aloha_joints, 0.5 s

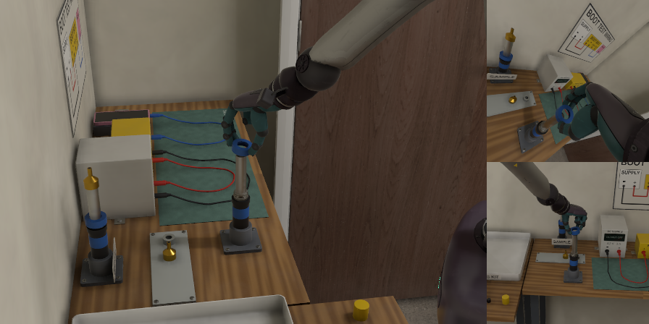R joints 41 31 23 111 18 -6 -32, 578 -161 236, 17 -3 -98, 96 -21 18, 32, tips 15 22 124, 24 69 125, 6 70 125, -10 43 56, -22 42 51. Torso joints 763. Camera 114 805 779, 38 -79 -48, -90 -44 1
[0.711, 0.534, 0.409, 1.931, 0.319, -0.105, -0.554, 0.34, 0.015, 0.022, 0.124, 0.024, 0.069, 0.125, 0.006, 0.070, 0.125, -0.010, 0.043, 0.056, -0.022, 0.042, 0.051, 0.763]

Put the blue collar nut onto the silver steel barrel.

[0.756, 0.574, 0.466, 1.943, 0.369, -0.161, -0.636, 0.18, 0.016, 0.040, 0.120, 0.023, 0.060, 0.123, 0.006, 0.061, 0.122, -0.010, 0.042, 0.056, -0.021, 0.042, 0.051, 0.762]
